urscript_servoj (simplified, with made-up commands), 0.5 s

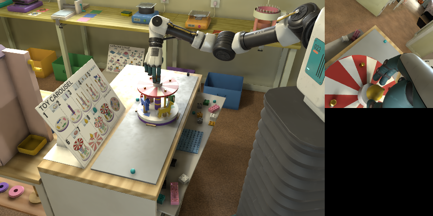R joints 40 43 62 72 -107 -83, 470 -474 1009, 0 0 -100, 25 97 0, 35, tips 15 22 124, 24 72 125, 7 71 125, -10 40 66, -22 39 60. Torso joints 448. Base. Camera 601 655 1652, -11 -81 -58, -99 13 0
servoj([0.6977, 0.7585, 1.0783, 1.2623, -1.8654, -1.4568])
rq_move(163)
set_thumb([0.015, 0.022, 0.124])
set_index([0.024, 0.072, 0.125])
set_middle([0.007, 0.071, 0.125])
set_ring([-0.010, 0.040, 0.066])
set_little([-0.022, 0.039, 0.060])
set_torso([0.448])
set_base([0.000, 0.000, 0.0000])

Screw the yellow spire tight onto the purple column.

servoj([0.6414, 0.7884, 1.1407, 1.3008, -1.7944, -1.3505])
rq_move(188)
set_thumb([0.015, 0.026, 0.124])
set_index([0.024, 0.066, 0.125])
set_middle([0.007, 0.067, 0.125])
set_ring([-0.010, 0.040, 0.065])
set_little([-0.021, 0.039, 0.059])
set_base([0.000, 0.000, 0.0001])
